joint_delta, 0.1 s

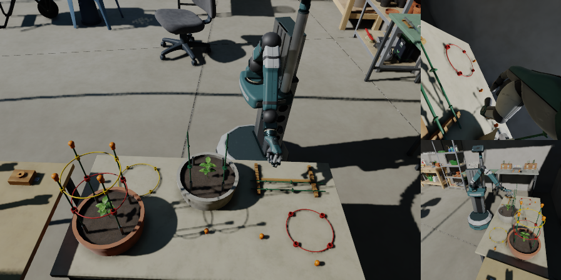R joints -79 36 106 -21 -22, 183 647 811, 30 35 -89, -12 94 32, 9, tips 18 30 106, 18 64 108, 6 44 74. Torso joints 485. Base. Camera 664 1487 1911, -15 -69 -71, -98 20 2

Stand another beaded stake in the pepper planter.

R480519494521601501t500500500i500500500m500500500
